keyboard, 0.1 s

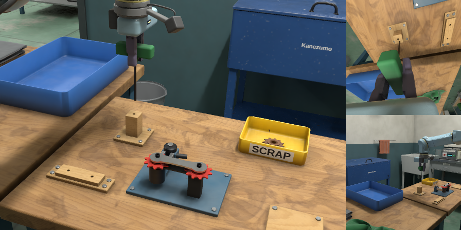R -67 279 729, 0 100 0, -32 0 -95, 21. Camera 1272, 2 48 88, 100 -4 0

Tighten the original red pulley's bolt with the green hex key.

> d4 s11 q2 x21
